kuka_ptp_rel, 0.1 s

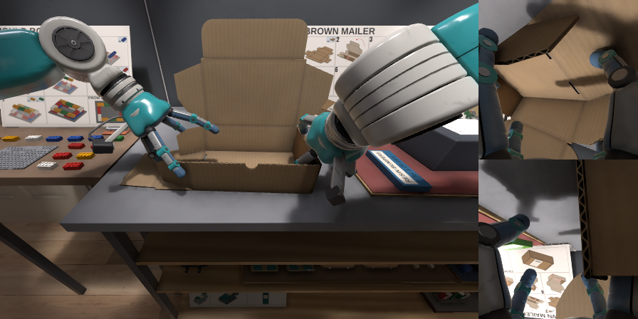R joints 79 40 -100 121 28 -91 80, 458 -162 55, 70 -17 -69, 64 56 52, 82, tips 0 -46 123, 48 0 123, 0 49 123, -46 0 123. L joints 45 41 -45 96 82 -69 -34, 466 110 46, 3 -59 -81, -14 80 -59, 111, tips 0 51 126, 78 0 121, 0 -74 123, -74 0 122. Torso joints 431. Base. Head 0 36. Camera 161 0 241, 82 0 -58, 0 -100 0

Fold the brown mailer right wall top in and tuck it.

R: PTP_REL {A1 -0.24, A2 -0.21, A3 -0.11, A4 -0.18, A5 -0.24, A6 -0.01, A7 0.10}
R: GRIP(66.9)
R: SET_middle({middle_x 0.0, middle_y -1.0, middle_z 1.0})
L: PTP_REL {A1 0.02, A2 -0.02, A3 0.00, A4 -0.07, A5 0.02, A6 -0.01, A7 -0.04}
L: GRIP(126.1)
